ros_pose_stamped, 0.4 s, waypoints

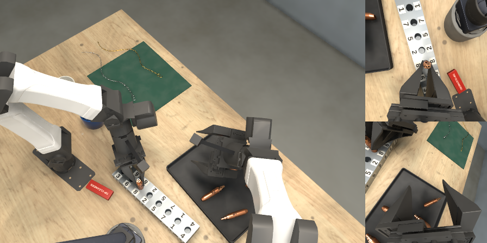R 295 -3 955, 6 70 -71, 80 39 45, 75. L 139 70 900, -24 -41 -88, -86 51 0, 14. Camera -37 -208 1759, 40 31 -86, 61 -79 0
right_pose: {position: {x: 0.2952, y: -0.0030, z: 0.9552}, orientation: {x: -0.426, y: -0.821, z: -0.351, w: 0.144}}
right_gripper: {position: 0.0747}
left_pose: {position: {x: 0.1389, y: 0.0702, z: 0.8998}, orientation: {x: 0.481, y: -0.842, z: 0.123, w: 0.213}}
left_gripper: {position: 0.0139}

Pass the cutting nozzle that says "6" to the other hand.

right_pose: {position: {x: 0.2952, y: -0.0030, z: 0.9552}, orientation: {x: -0.426, y: -0.822, z: -0.350, w: 0.142}}
left_pose: {position: {x: 0.1389, y: 0.0701, z: 0.8949}, orientation: {x: 0.481, y: -0.840, z: 0.125, w: 0.217}}
left_gripper: {position: 0.0041}
